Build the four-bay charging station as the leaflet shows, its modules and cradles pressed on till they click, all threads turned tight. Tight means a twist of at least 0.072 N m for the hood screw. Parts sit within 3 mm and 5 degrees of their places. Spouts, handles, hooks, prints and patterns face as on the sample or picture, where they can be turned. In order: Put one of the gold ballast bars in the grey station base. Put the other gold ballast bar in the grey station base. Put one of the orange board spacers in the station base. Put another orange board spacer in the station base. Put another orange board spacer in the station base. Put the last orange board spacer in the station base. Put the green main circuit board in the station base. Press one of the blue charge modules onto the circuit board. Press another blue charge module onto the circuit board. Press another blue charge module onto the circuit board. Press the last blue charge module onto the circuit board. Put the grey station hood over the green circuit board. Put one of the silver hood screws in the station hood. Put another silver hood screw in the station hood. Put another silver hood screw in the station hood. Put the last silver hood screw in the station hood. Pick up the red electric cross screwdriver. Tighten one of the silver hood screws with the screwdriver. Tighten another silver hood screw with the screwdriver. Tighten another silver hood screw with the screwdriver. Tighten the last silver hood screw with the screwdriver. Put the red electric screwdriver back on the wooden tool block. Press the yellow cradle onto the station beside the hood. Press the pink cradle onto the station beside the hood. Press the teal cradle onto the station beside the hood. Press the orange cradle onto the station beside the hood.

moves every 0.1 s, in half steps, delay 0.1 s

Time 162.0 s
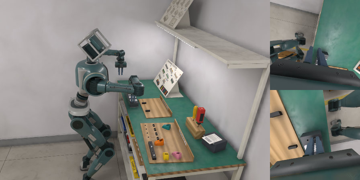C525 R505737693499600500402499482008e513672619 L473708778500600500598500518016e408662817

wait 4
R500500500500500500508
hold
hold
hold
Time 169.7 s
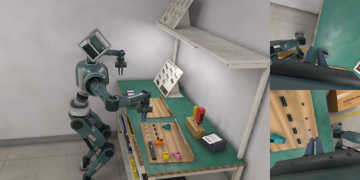C525 R525732614500600500401500485008e474670560 L473708778500600500598500518016e408663817

R477496626500498500500
R477494624e580492570
R479494624502498500500e577490576
R479494624502498500500e575488588
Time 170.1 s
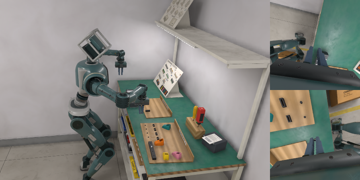C525 R521731640500600500401500484008e490670572 L473708778500600500598500518016e408663817

R477496624
R479494624500498500500
R479494622
R480496616
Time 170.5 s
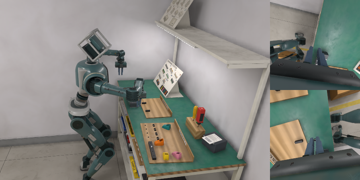C525 R517730662500600500401500483008e505668592 L473708778500600500598500518016e408663817

R481498608
R484504591502498500500
R488510570
R492514544
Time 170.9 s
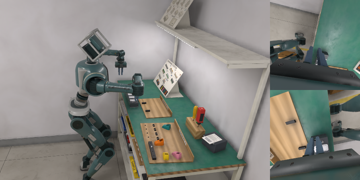C525 R512729686499600500402499482008e512669613 L473708778500600500598500518016e408663817

R497518523
R499512508
Re500496500
hold
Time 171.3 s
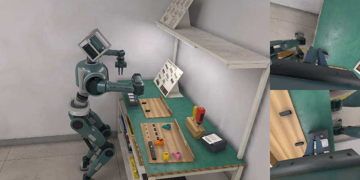C525 R511733694499600500402500482008e513670619 L473708778500600500598500518016e408663817

hold
R500502500
R500506500
R500510500
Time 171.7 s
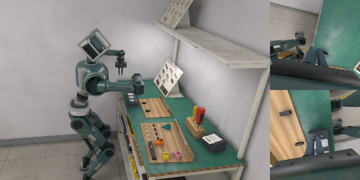C525 R511733694500600501402500482008e513670619 L473708778500600500598500518016e408663817

R502512500
R502512500
R500512500
R500512500
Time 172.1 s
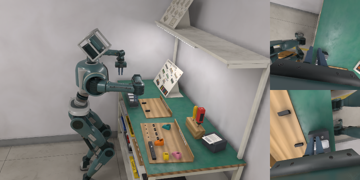C525 R511735694500600501402500482008e513671619 L473708778500600500598500518016e408663817

R500512498
R500510498
R500508500
R500500500
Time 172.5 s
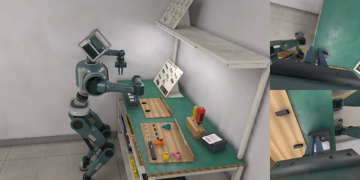C525 R511737694500600501402500482008e513672620 L473708779500600500598500518016e408663817

hold
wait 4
R500500500500500500508
hold
hold
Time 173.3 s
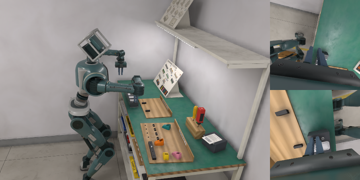C525 R511737694500600501402500482008e513672620 L473708778500600500598500518016e408663817

hold
R499496496
R503480481
R507466461500500502504
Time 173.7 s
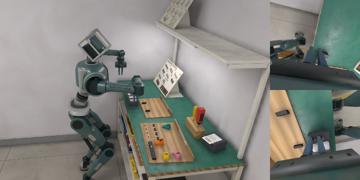C525 R511737694500600501402500482016e513672619 L473708778500600500598500518016e408663817

R514470429
R519484404500502500500
R521496388
R520502384
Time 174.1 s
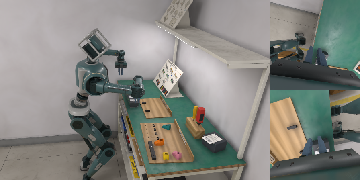C525 R514732680499600501402499482020e511669606 L473708778500600500598500518016e408663817

R522504382
R522504382498502500500
R522504382e435496408
R522504382498502500500e432498417
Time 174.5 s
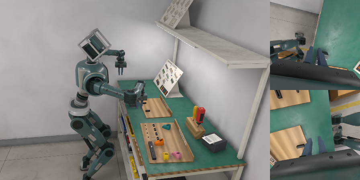C525 R519732653500600501401500483020e500670583 L473708778500600500598500518016e408663817

R522502382e429502427
R522502382500502500500e426504434
R522504382e427504443
R524504382500504500500e433504455
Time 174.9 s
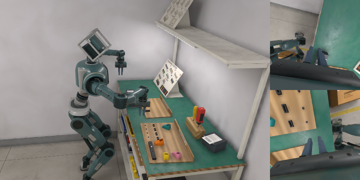C525 R523733628500600501401500484020e485670567 L473708778500600500598500518016e408662817

R524504382e438502462
R522504382498502500500
R522502384
R522504384498502500500
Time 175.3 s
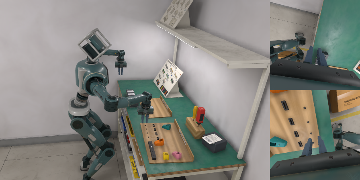C525 R528733607500600501401500486020e471671558 L473708778500600500598500518016e408662817

R522504382
R522504382500502500500
R522502382
R522502384498502500500
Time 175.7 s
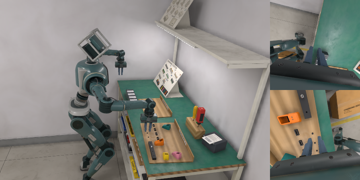C525 R533734579500600502401500488020e463671555 L473708778500600500598500518016e408662817

R521506390
R519508402
R515510421
R512514440
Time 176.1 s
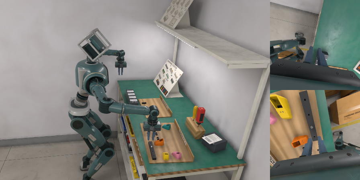C525 R537735559499600501401500488020e463672555 L473708778500600500598500518016e408662817

R509518462
R505518481
R501512494
R500504498500502500500
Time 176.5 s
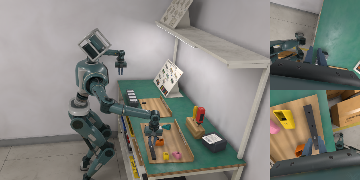C525 R539738550500600501401500488020e465672556 L473708778500600500598500518016e408662817

hold
hold
R500504500500500498500
R500508498
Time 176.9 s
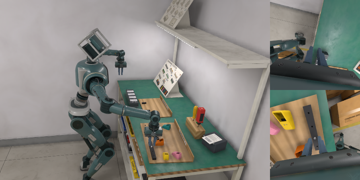C525 R539739550500600501401500489020e465672556 L473708778500600500598500518016e408662817

R500512498
R502514500
R500512502
R500508500
